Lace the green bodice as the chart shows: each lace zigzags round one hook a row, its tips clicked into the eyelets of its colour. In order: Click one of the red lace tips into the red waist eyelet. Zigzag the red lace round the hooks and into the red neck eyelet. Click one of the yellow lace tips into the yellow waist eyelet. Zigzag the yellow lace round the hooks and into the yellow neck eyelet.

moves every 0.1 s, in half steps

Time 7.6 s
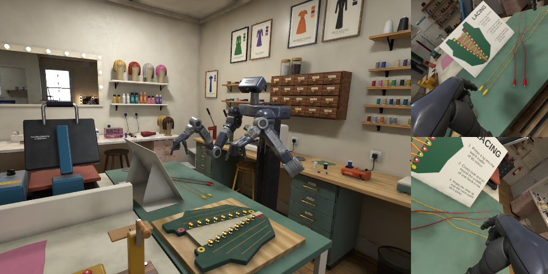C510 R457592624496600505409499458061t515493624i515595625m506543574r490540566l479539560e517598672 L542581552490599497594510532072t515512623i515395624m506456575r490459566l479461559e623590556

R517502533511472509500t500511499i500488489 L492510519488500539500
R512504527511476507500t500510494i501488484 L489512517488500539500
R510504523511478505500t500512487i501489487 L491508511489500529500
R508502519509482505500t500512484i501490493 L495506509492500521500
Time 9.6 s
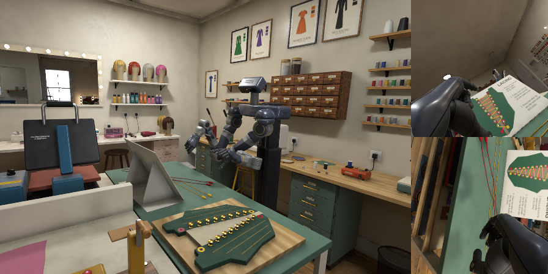C510 R470597658446577533489532406011t517529607i518565608m506544575r490540566l478539560e524611695 L512585564410542487541591506072t515512623i515395624m506456574r490459566l479461559e550596641

R520506544530460503500e481494556 L407478516499530492500
R515504531522472502500e458480586 L433484512499522492500
R513504529520480498500e456472588 L447486511499516494500
R513506529518480498500e467470575 L451488509500516496500
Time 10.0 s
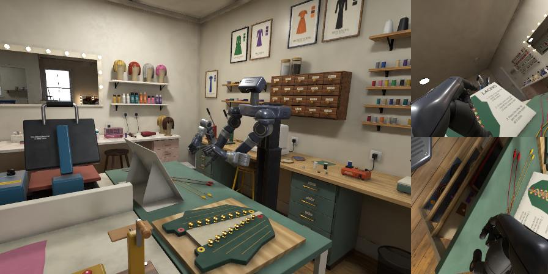C510 R474598666437570533511550414012t517528606i518565608m506544575r490540566l478539560e519608711 L495581568412547504547588497072t515512623i515395624m506456574r490459566l479461559e552601634

R515504531520476498500e469468575 L451484511499518490500
R520506542528464493500e462450592 L453478514494524474500e467498445
R523508556535454489500e463434606 L464474519488526459500e449486430
R526510566539450486500e473428601 L486472521483522447500e445476431
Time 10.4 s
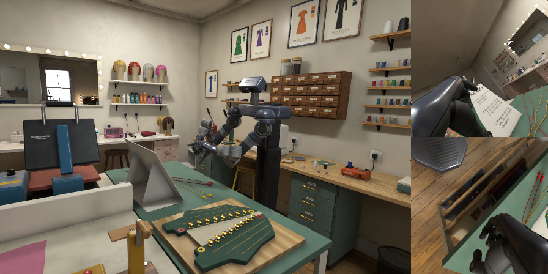C510 R477600676431566529534566433012t517528606i518565608m506544575r490540566l478539560e511597731 L485578571424562516560578484072t515512623i515395624m506456574r490459566l479461559e544600622

R526508562537454485500e483432582 L506472520479516446500e450468438
R520504546525466484500e491448555 L515478513482510459500
R513502531515478485500e495464535 L515486507489506471500
R510500525513482487500e494468527 L512488505492506477500e496502452
